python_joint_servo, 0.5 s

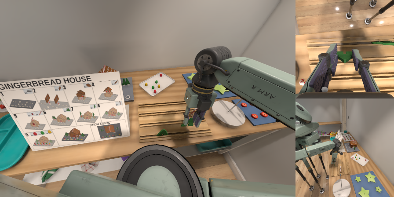R joints 92 111 -70 133 -54 102 30, 470 -116 955, -23 -6 -97, -26 96 0, 32. Torso joints 618. Base. Head 13 50. Camera 231 17 1343, 63 14 -77, 22 -98 0
arm.servo_j([1.600, 1.946, -1.216, 2.313, -0.939, 1.774, 0.523])
arm.gripper.move(0.032)
torso.move(0.618)
base.move(0.000, 0.000, 0.000)
head.move(0.220, 0.872)

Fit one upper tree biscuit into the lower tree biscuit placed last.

arm.servo_j([1.259, 1.996, -1.195, 2.142, -0.803, 1.761, 1.001])
arm.gripper.move(0.029)
torso.move(0.617)
